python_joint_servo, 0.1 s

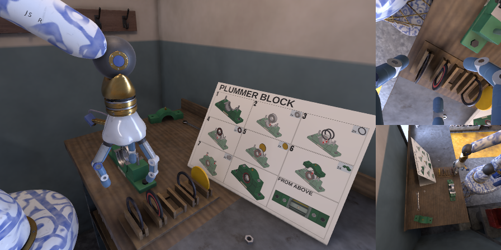R joints 9 -6 -21 132 -2 54 -11, 307 -147 984, 1 0 -100, 95 -30 1, 87, tips 0 -56 147, 42 25 147, -43 24 147. Torso joints 497. Base. Camera 51 -475 1292, 75 50 -43, 56 -83 1
arm.servo_j([0.156, -0.106, -0.361, 2.297, -0.040, 0.940, -0.187])
arm.gripper.move(0.087)
arm.move_thumb(0.000, -0.056, 0.147)
arm.move_index(0.042, 0.025, 0.147)
arm.move_middle(-0.043, 0.024, 0.147)
torso.move(0.497)
base.move(0.000, 0.000, 0.000)

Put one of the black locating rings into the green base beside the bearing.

arm.servo_j([0.210, -0.092, -0.434, 2.321, -0.052, 0.911, -0.305])
arm.gripper.move(0.067)
arm.move_thumb(0.000, -0.048, 0.147)
arm.move_index(0.032, 0.019, 0.139)
arm.move_middle(-0.033, 0.018, 0.139)
